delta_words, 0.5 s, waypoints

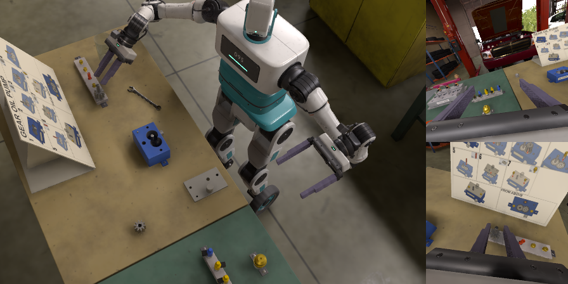R -342 1473 1197, -56 69 -45, -62 0 78, 36. L 323 1303 696, -85 28 -45, -43 13 89, 128. Base. Camera 2564, 5 85 53, 100 -6 0

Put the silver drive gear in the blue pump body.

R left 14 down 48 near 11 tipaway 0 L right 0
